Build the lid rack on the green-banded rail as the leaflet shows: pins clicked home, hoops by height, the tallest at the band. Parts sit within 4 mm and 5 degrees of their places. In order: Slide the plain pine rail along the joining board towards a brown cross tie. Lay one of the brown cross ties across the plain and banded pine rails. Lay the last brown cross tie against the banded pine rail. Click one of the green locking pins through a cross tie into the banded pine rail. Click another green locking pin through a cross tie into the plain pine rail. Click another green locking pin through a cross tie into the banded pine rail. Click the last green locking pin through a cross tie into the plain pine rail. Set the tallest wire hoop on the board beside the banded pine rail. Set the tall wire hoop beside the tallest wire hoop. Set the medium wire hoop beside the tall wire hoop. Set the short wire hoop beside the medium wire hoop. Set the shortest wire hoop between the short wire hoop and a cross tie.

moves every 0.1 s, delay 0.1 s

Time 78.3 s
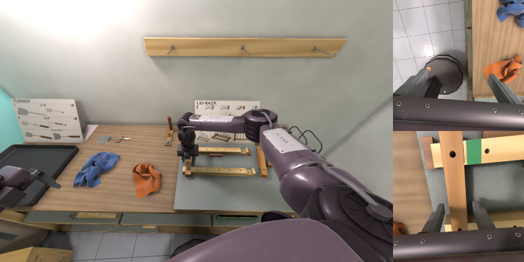C544 R490664354500600500600500500051e553570328 L392600274500600500516500599110e382519202

R543484500499503500540
R556495500499504500540
R562500500500504500540
R562500500500503500539
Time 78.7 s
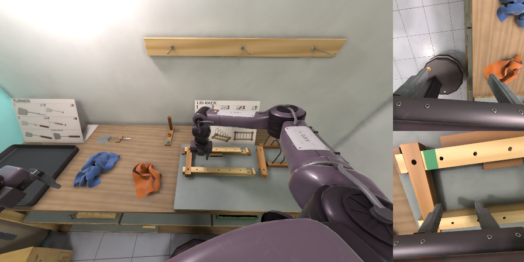C544 R510658355500600500600500496066e570565327 L392600274500600500516500599110e382519202

R562500500500503500500
R561500500500504500500
R561500500500504500500e538490477
R561500499499503500500
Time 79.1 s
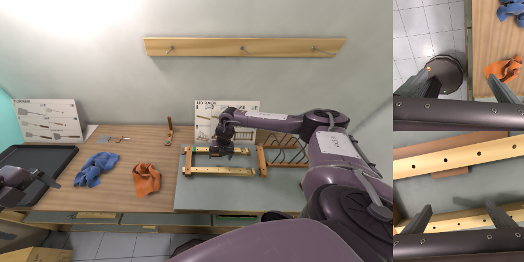C544 R536658356500600500600500490098e591563318 L392599274500600500516500599110e381519202

R561499500500503500500
R561499500500504500500
R561499500500504500500
R560500500500504500500
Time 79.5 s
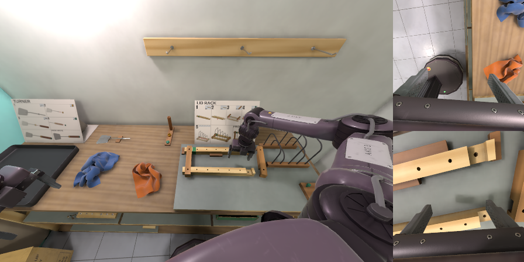C544 R563658357500600500599500485098e606559307 L392599274500600500516500599110e381519202

R554500500500503500500
R546500499500503499500
R532502499
R519503500
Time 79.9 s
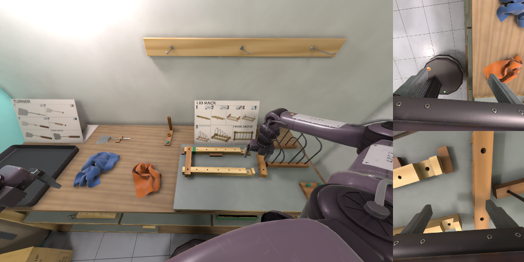C544 R585659357500600500598500480098e613556298 L392599275500600500516500599110e381519202

R508502500
hold
R500500498
R500499498
